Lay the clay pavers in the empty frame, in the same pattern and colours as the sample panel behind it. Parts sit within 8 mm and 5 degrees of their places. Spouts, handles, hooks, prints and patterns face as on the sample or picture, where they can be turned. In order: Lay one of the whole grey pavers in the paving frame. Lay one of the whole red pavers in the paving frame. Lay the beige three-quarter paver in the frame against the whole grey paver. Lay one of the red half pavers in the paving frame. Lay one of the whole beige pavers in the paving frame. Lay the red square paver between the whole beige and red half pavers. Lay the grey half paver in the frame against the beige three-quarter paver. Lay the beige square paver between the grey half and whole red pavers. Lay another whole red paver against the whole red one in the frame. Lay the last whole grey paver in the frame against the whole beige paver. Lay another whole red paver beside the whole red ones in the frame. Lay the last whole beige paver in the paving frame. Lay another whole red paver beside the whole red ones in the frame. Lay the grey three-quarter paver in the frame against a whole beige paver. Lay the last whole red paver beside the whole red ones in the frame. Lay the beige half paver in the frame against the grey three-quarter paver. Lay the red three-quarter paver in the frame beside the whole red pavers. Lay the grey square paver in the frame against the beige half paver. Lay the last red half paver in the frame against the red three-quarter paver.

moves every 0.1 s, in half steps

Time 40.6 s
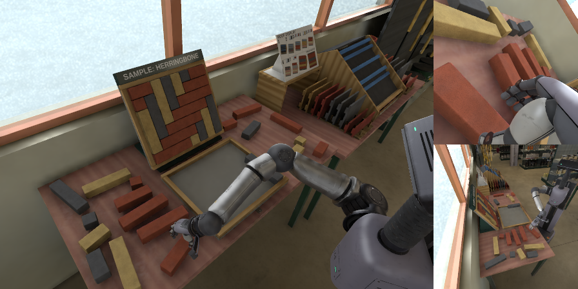C541 R484715361500600500415500552054t513506604i518573605m504573605r490573602e559641392

R500552496500498500500
R500544496
R500532498
R502522498
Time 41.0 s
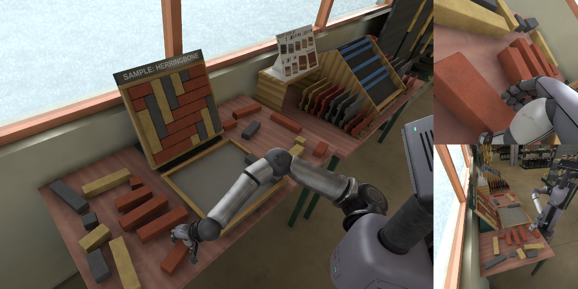C541 R483722361500600500414500551054t513506604i518573605m504573605r490573602e558644391

hold
hold
hold
hold
Rt500505500i500496500m500496500r500496500
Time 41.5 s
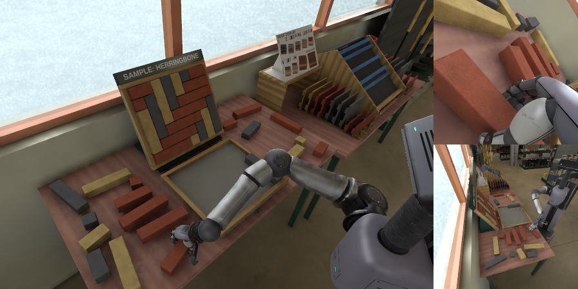C541 R484723361500600500414500551054t513506604i518573605m504573605r490573602e558645390

Ri500495500m500495500r500495500
Rt500505500i500495500m500495500r500495500
Rt500505500i500495500m500495500r500495500
Rt500506500i500496500m500498500r500495500
Rt501522496i499489498m500494498r500497500
Rt503536489i499481496m500490497r500495499
Rt503539487i499479495m500489497r500494499
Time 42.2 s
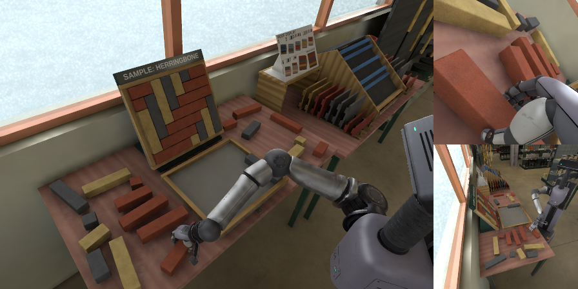C541 R484723361500600500414500551043t513512604i517567605m504568605r489568602e558645390

Rt504540486i500477495m500487497
R500494498
R500490498
R500480498
R500468498
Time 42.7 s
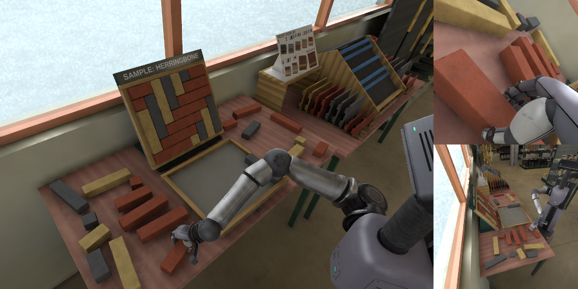C541 R484723361501600500414501551042t513512605i518567605m504567605r489568602e558645390

R502450498
R504432500e511472511
R513412507500502500500
R524406517500504500500
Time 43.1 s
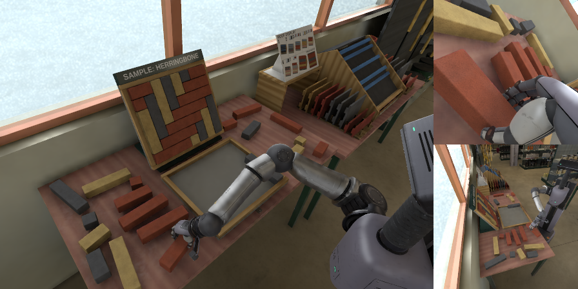C541 R484714361500600500414500551042t514512605i518567605m504567605r489567602e559641392

R543410533500508500500
R565424549500512500500
R586442565500516500500e565456571
R601458579502518500500t501539485r501494499
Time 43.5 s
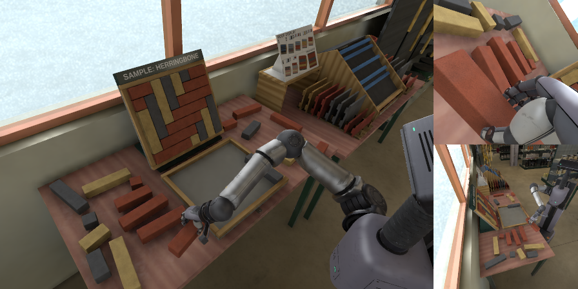C541 R494704369500600500418500557042t514512605i518567605m504567605r489567602e567632400

R610474586502518500500
R614484588500520500500
R616490588500520500500
R614492588500520500500e601500579
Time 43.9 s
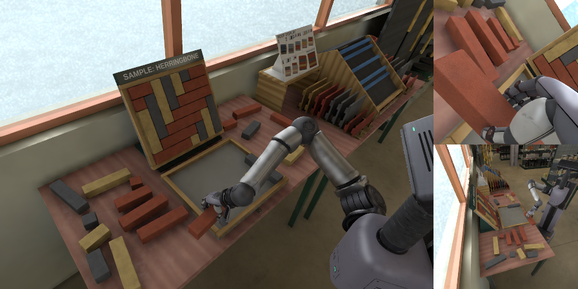C541 R511702383500600500424500565042t514512605i518567605m504567605r490567602e580629412

R608492583500520500500
R601492577500518500500
R586494563500516498500
R569494549500512498500
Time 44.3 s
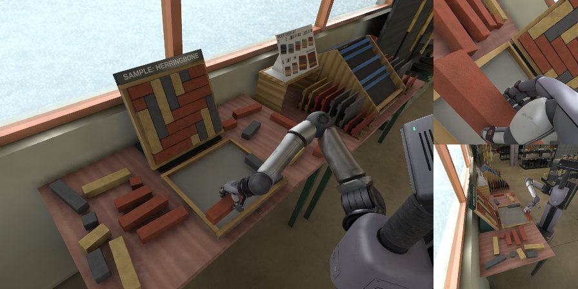C541 R524702394499600500430500571042t514512605i518567605m504567605r490567602e596630423

R547494531
R528492519502504500500
R515490508502502500500
hold
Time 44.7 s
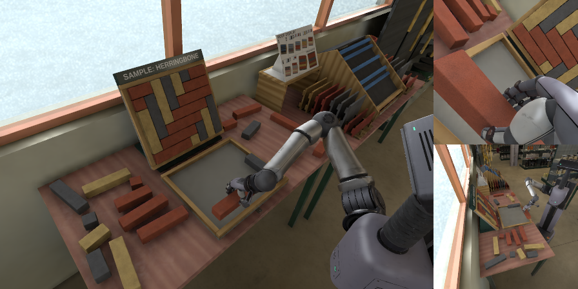C541 R531702399500600500433500574042t514512605i518567605m504567605r490567602e602632426

hold
hold
hold
Rt500539486
R500492496
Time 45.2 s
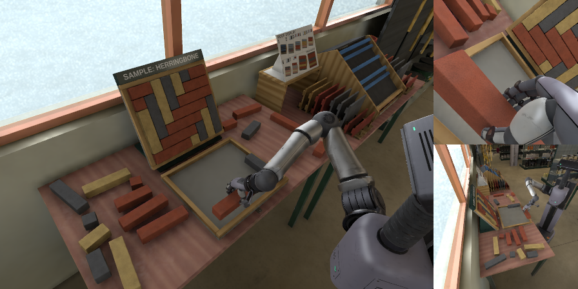C541 R531702399500600500433500574042t514512605i518567605m504567605r490567602e603632426

R501492494
hold
hold
hold
hold
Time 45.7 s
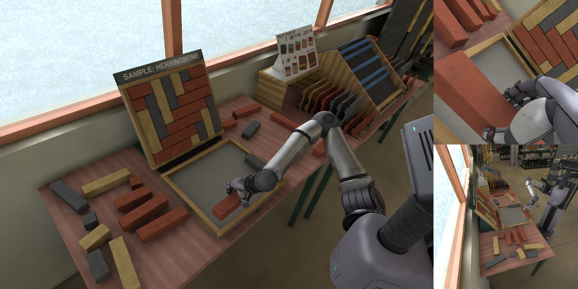C541 R531702399500600500433500574042t512512605i518567605m504567605r490568602e602632426

R502498502498500502500
R503510506498500504500
R503530506498500504500
R504550504
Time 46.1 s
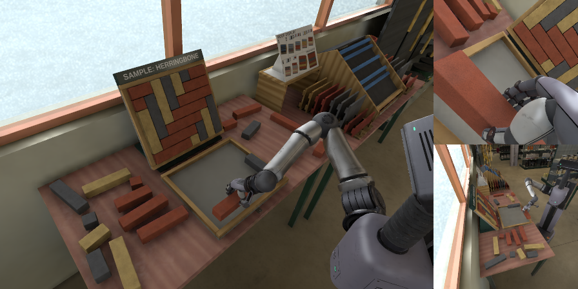C541 R531705400499600499433500574042t512512605i518567605m504567605r490568602e603633427

R502560500
R502560498
R502550498
R502540496
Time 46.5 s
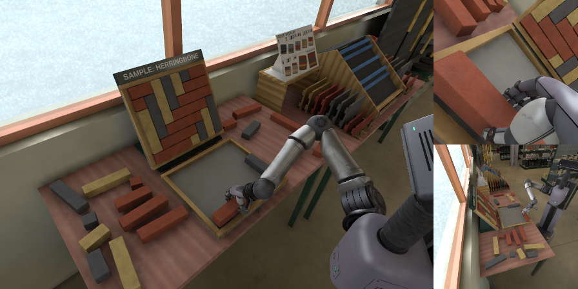C541 R531715400499600499433500574042t512512605i518567605m504567605r490568602e599636427

R503526492
R503514486e490514501
R503508486t503539486i499477494e492512501
R505504488e494508499
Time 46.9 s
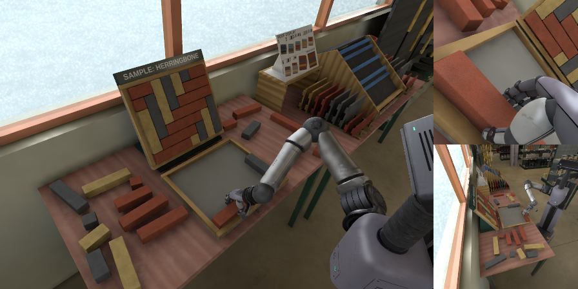C541 R531720399498600499433500574042t512512605i518567605m504567605r490568602e597639427

hold
R502496496
R502494496
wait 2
R502500496t501521496i500488498m500493499r500497500
R502502496t500499500i500499500m500499500r500499500
Rt500499500i500502500m500501500r500502500
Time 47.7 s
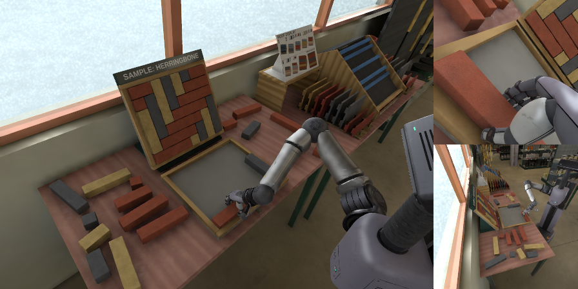C541 R531720399498600499433500574044t513511605i518568605m504568606r490568602e596639427

Rt500498500i500503500m500503500r500503500
Rt500497500i500503500m500504500r500504500
R502500498t500491499i500507500m500508500r500507500
R502492498t500484499i500515500m500515500r500513500
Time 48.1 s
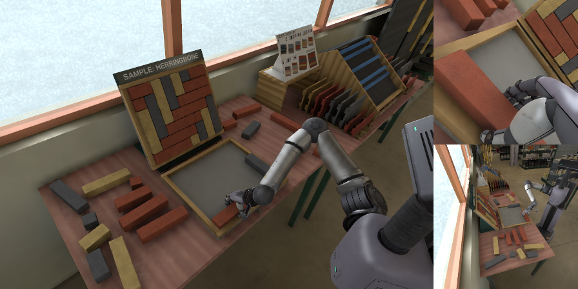C541 R531721398498600499433500574052t513508605i518572605m504573606r490573602e596639427

R500482498t500483498i500511500m500512499
R500464498t500492500m500505500r500506500
R500452500t500499501i500499500
R505448513t500503501m500499500
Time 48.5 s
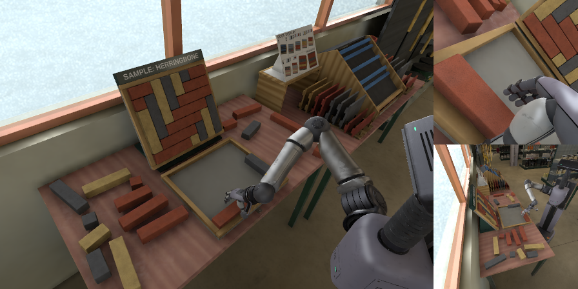C541 R531717398498600499433500574077t512493604i518583606m503583606r490583603e598637427

R511450527
R523458553500498500500
R532464578
R546474601
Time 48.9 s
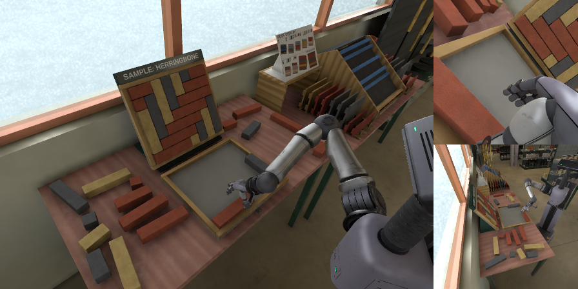C541 R534710405498600499432500573074t513496604i518582606m503583605r490583603e608637430

R556482618500498500500
R565490627500496498500
R571496628
R578500625502494498500e633682475
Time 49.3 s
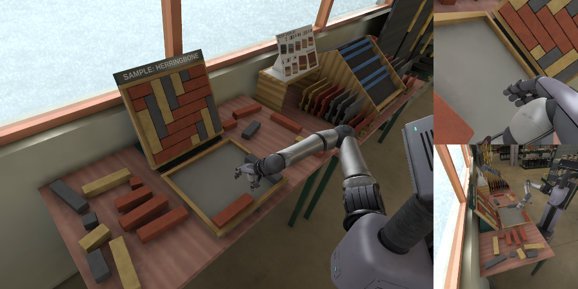C541 R543707425498600499431500573074t513496604i518582606m503583605r490583603e632654434

R582504623
R590504622502496498500
R598504621
R603502617502498496500
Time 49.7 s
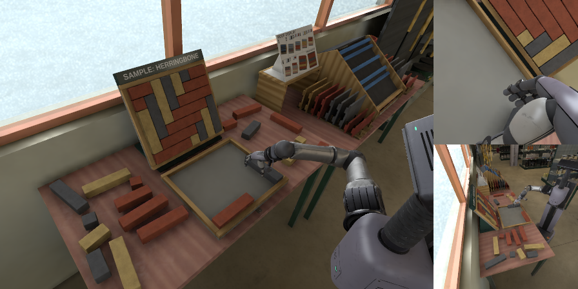C541 R554707441498600499429500571074t513496604i518582606m503583605r490583603e648678426

R607500613502496496500
R610500608e549550451
R612500604502496498500e541542456
R617500598e534534459
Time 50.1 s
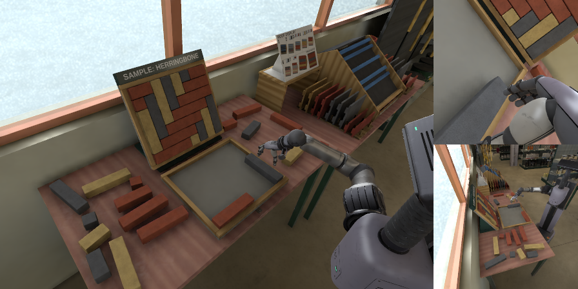C541 R571708459500600499428500570074t513496604i518582606m503583605r490583603e656687418

R619500595502496498500e532524465
R624500589e527516471
R624502583502496500500e523510476
R621506575e520506480
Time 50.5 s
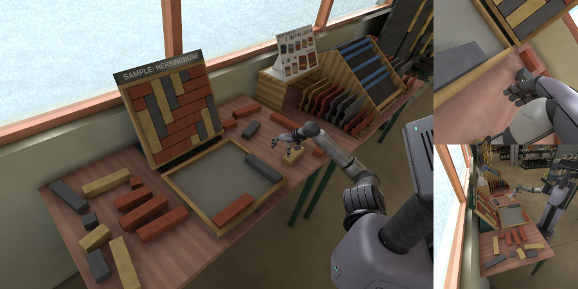C541 R592708476500600500427500568074t513496604i518582606m503583605r490583603e661690413

R614510566502496500500e516504485
R597512554e511502491
R578512540e507500495
R554510526e504500496
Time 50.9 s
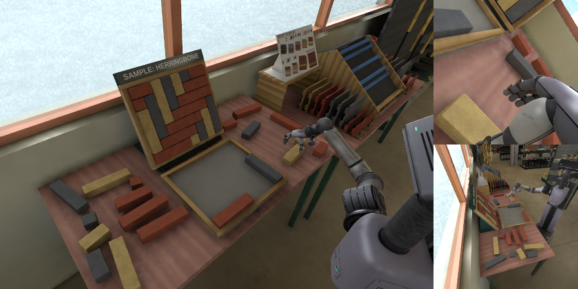C541 R609710485499600500426499567074t513496604i518582606m503583605r490583603e663691411

R533508515
hold
hold
hold
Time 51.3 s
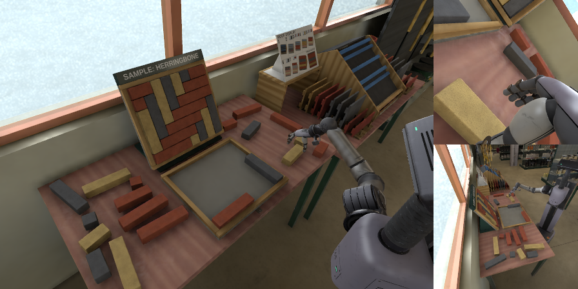C541 R613711488499600500426499567074t513496604i518582606m503583605r490583603e663691411

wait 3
R496498500
hold
hold
R496500500
hold
hold
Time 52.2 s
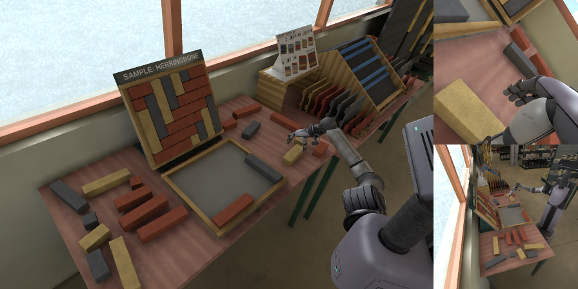C541 R613711488500600500426500567074t513496604i518582606m503583605r490583603e663691411

R498498498
hold
R498504498t500505500i500493500m500492500r500493500
R498518498i500490500m500490500r500490500
R498534498t500505500m500495500
R500548498t500505500i500497500m500496500r500496500
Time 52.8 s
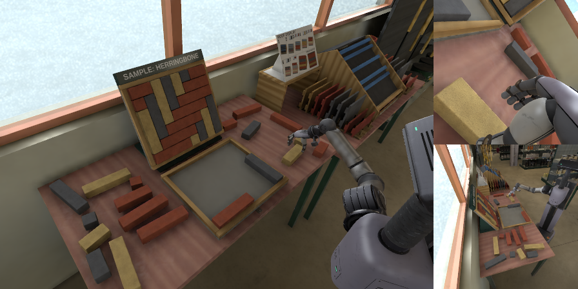C541 R612713488500600501426499567061t513501605i518574606m504575605r490574603e663691410

R500552498t500505500i500499500e497518490
R500548498i500499500m500499500
R498538498t501516499i500491499m500495499
R498528498t500506500i500498500m500498500
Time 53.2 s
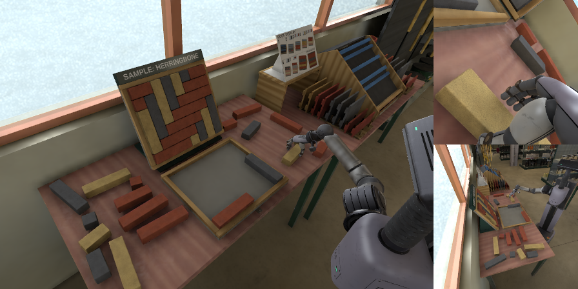C541 R613721488500600500426499567051t513508605i518571606m504573605r490573603e663694409

Rt500499500i500502500m500499500
R498508500t499495500m500502500
Rt499495500
Rt500498500
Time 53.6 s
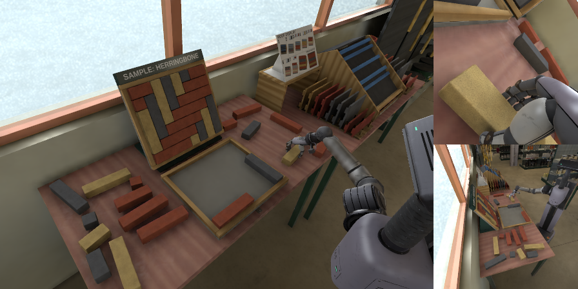C541 R613723488500600500426499567054t512506605i518572606m504573605r490573603e663694408

R498498498
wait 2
Rt500505500i500496500m500495500r500496500
hold
Rt500505500i500496500m500495500r500496500
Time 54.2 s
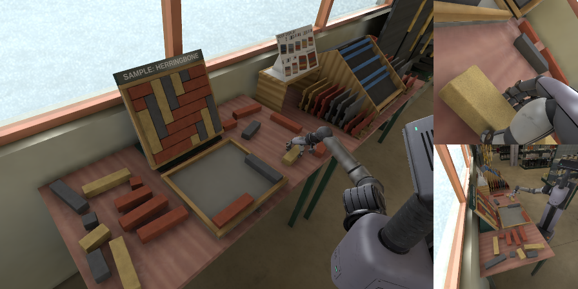C541 R613723488500600500426499567047t513510605i518569606m504569605r490570603e663694408

Rt500504500i500496500m500495500r500495500
Rt500499500i500496500m500501500r500495500
Rt501513498i500493499m500497499r500495500
Rt502529493i499485497m500493498r500496499
Rt504541486i499479495m500488497r500494499
R498496498t503539487m500489498
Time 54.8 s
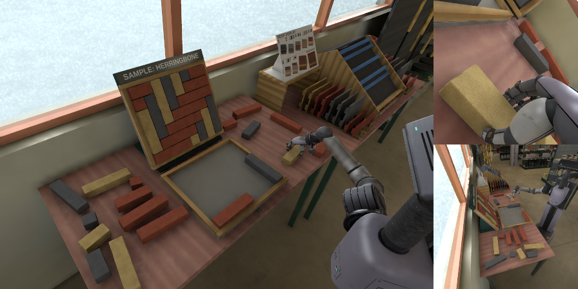C541 R613723488500600500426500567042t513512604i517567605m503567605r489567602e663694408

R498492498t503539486i500477494m500487497
R498486500t503539486
R498476498
R498460498500502500500
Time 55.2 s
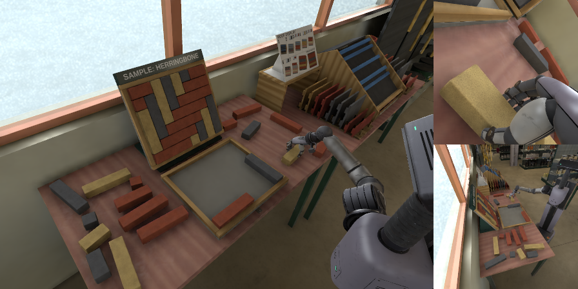C541 R613722488500600500426500567042t514512605i518567605m503567605r489567603e663694408

R498442498e499484514
R494428495500498500500e496482518
R489414491500492500500e494480519
R480412482500484500500
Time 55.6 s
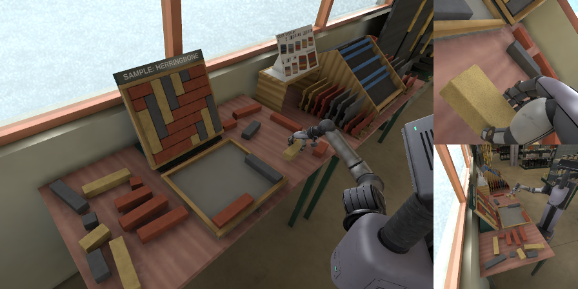C541 R612712487500600500425500566042t514512605i518567605m503567605r489567603e663692410

R469418471500476500500
R458434460500466500500
R447452450500458500500
R439468446500452500500t501540486r501494499
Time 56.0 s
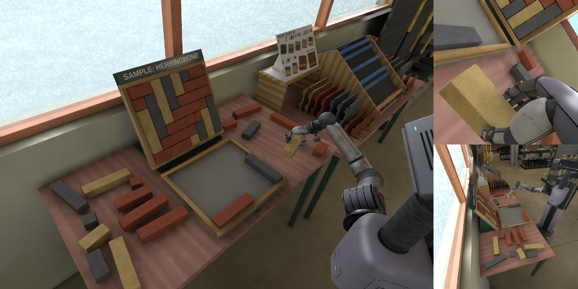C541 R607703483500600500416500554042t514512605i518567605m503567605r489567603e662688413

R435482443500448500500e485496513
R436490441500448500500
R436492441502448500500
R436494441500448500500
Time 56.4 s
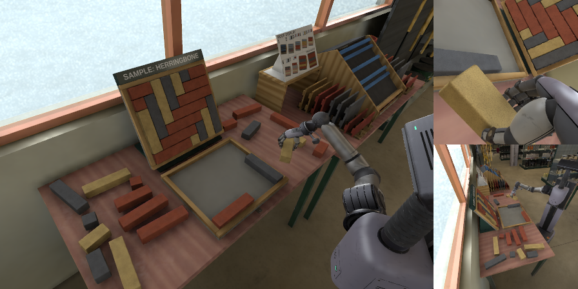C541 R595702473500600500403500526042t513512605i518567605m503567605r490567602e660687415

R436494441500448500500
R436494441500446500500
R436494441500448500500
R436494441500448500500e473484525
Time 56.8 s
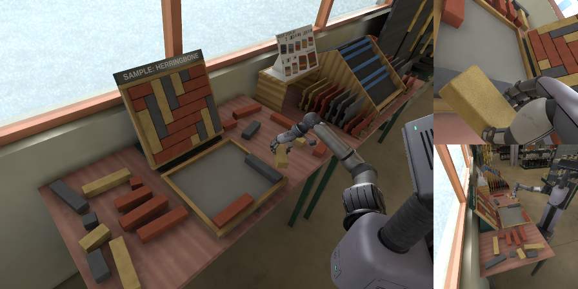C541 R585702464500600500400500497042t513512605i518567605m503567605r490567602e658685418

R436494441500448500500e469484527
R436494441500448500500
R435494443500448500500
R436494441500448500500
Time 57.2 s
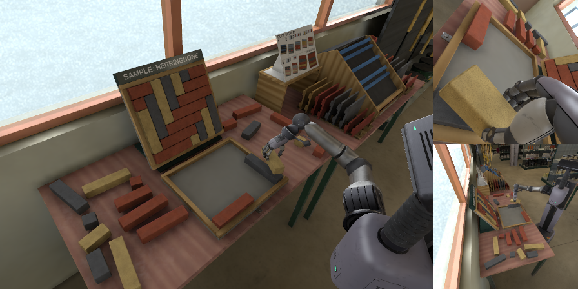C541 R576702457500600500404500473042t513512605i518567605m503567605r490567602e653682423

R438494441500448502500
R439492444500448502500
R441492448500452502500
R449494453500458500500
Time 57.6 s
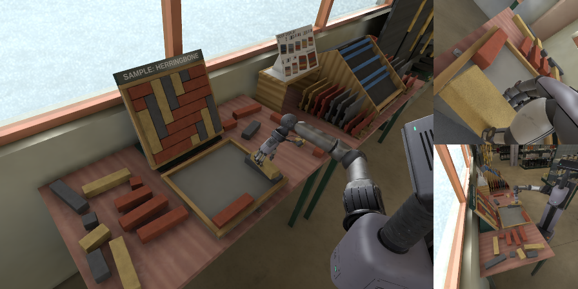C541 R566702447500600500417500445042t513512605i518567605m503567605r490567602e647675428

R458494460500466500500
R469494471500474500500
R482492480
R489492487500490500500
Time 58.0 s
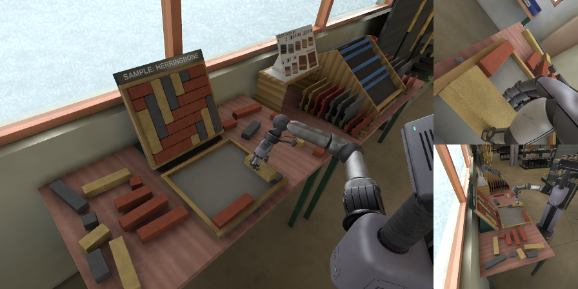C541 R561702443500600500425500434042t513512605i518567605m503567605r490567602e643669430

hold
hold
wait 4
R502494496
hold
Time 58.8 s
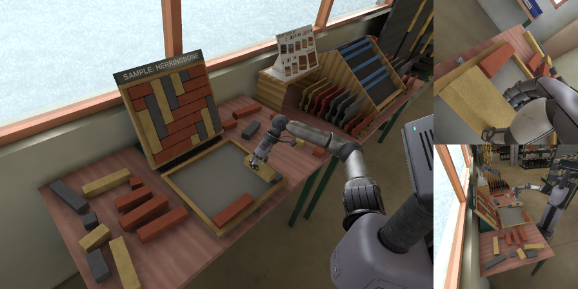C541 R560702443500600500426500433042t513512605i518567605m503567605r490567602e642668431

hold
hold
R504500502502498500500
R504510504
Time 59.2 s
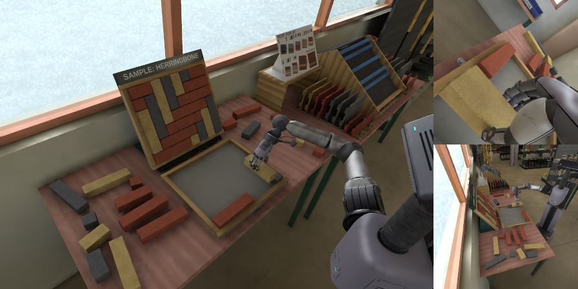C541 R560702443500600500426500432042t513512605i518567605m503567605r490567602e642669431

R503532506500496500500
R504552504
R502562500
R502562498
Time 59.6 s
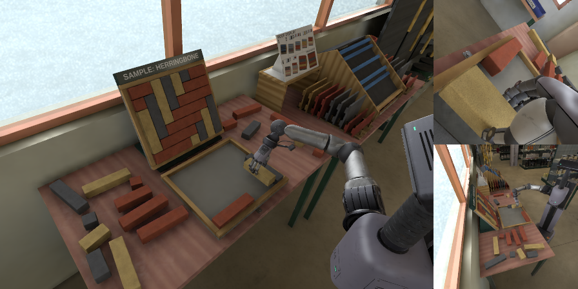C541 R561710444500600500427500431042t513512605i518567605m503567605r490567602e642669431

R500552496
R502542496e500510498
R503528494
R505516494
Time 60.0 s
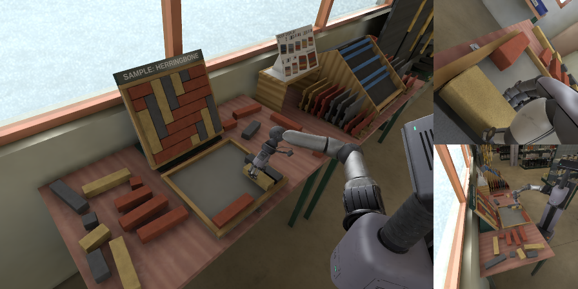C541 R561718444500600500427500431042t513512605i518567605m503567605r490567602e642670430

R503510492
R503506494
hold
hold
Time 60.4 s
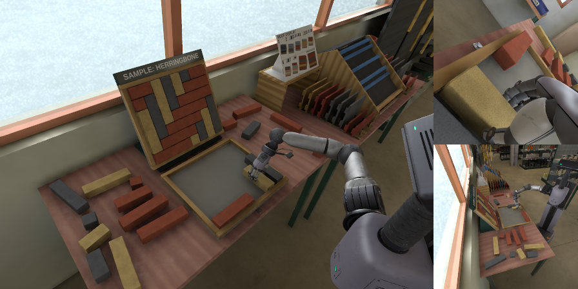C541 R562720443500600500428500431042t513512605i518567605m503567605r490567602e643671430

hold
R500500498t500531491i499483497m501491498r500495499
R500502498t500511499i500494500m500497500r500498500
Rt500499500i500501500m500501500r500501500
Rt500498500i500502500m500502500r500502500
Rt500497500i500503500m500503500r500504500
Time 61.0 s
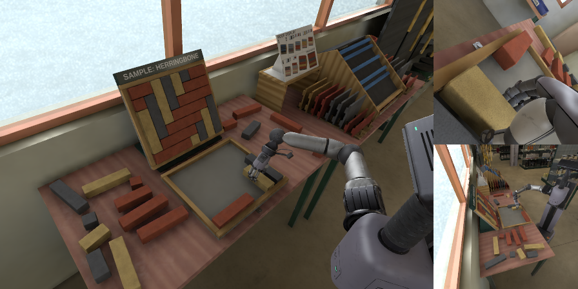C541 R562720443500600500428500431047t513509605i517569605m503569605r490569602e643671430

R500500498502500498500t500497500i500504500m500504500r500504500
R498494496511502489500t500493499i500507500m500507500r500506500
R497488494523502476500t500496500i500504500m500504500r500502500
R497484494531504467500t500498500i500499500m500500501
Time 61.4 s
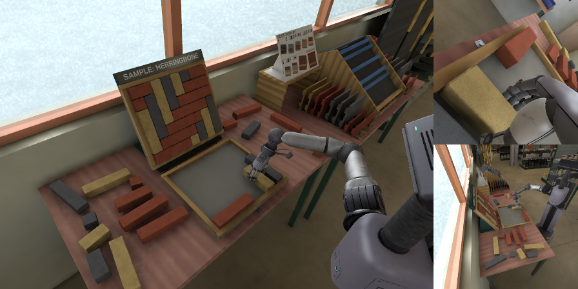C541 R562720443505600504427506432057t513505604i518575605m503575605r489574603e642669431

R498484496536504463500t500500501i500498500m500498500
R504486502527502473500t500501500
R511492507
R517496512
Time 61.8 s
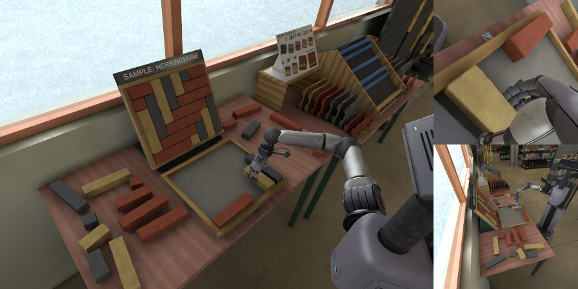C541 R563718444521596519429529435055t513506605i518573605m503573605r490573603e639664432

R519498514i500499500
R517498514m500499500
R511498509
R508498505i500498500
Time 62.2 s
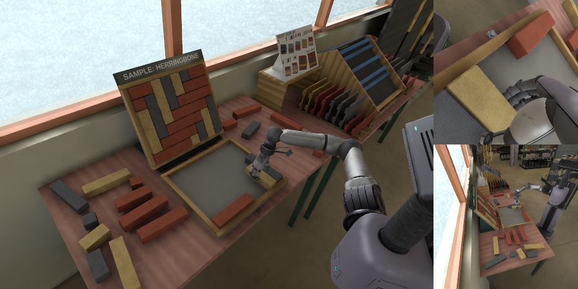C541 R565718446522596519429529435055t513506605i518573605m503573605r490573603e640666432

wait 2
Rm500498500
Rr500500499
Ri500497500
R500498498t500495500i500502500m501503500r500505500
R496492496t500490500i500509500m501509500r500510500
